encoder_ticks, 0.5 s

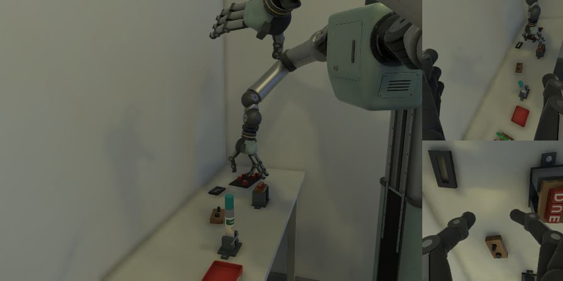R joints 36 79 -74 115 -49 -30 -39, 374 -412 128, 19 -5 -98, -87 46 -19, 44, tips 0 -32 145, 23 103 129, 0 30 147, -23 102 129. L joints 43 78 -7 123 -59 42 144, 450 204 654, 22 -88 -41, -90 -3 -43, 126, tips 0 76 145, 23 -74 147, 0 -74 147, -23 -74 147. Torso joints 881. Base. Camera 590 1037 636, -6 -97 -25, -100 7 -3
2462,2950,1201,3358,1494,1704,1606,44,0,-32,145,23,103,129,0,30,147,-23,102,129,2537,2933,1969,3443,1375,2525,3689,126,0,76,145,23,-74,147,0,-74,147,-23,-74,147,881,0,0,2048

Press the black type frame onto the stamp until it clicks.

2541,2821,1241,3009,1379,1863,1497,44,0,-32,145,23,103,129,0,30,146,-23,103,129,2539,2933,1968,3442,1375,2525,3689,126,0,76,145,23,-74,147,0,-74,147,-23,-74,147,881,0,0,2048
